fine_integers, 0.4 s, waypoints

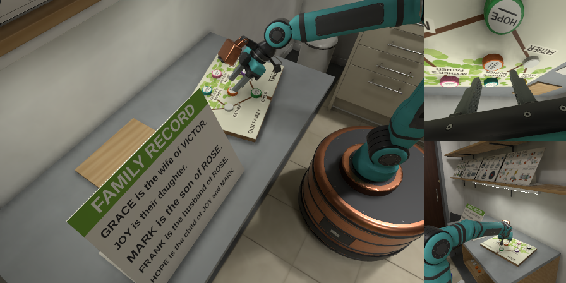R 693 -103 68, 61 10 -79, -16 99 0, 49. Base. Camera 782 695 763, 0 -61 -79, -100 3 -2
69298,-10296,6818,-1999,24687,711,4862,0,0,0

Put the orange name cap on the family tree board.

69810,-10132,3991,-1993,24675,712,4862,7,-38,1
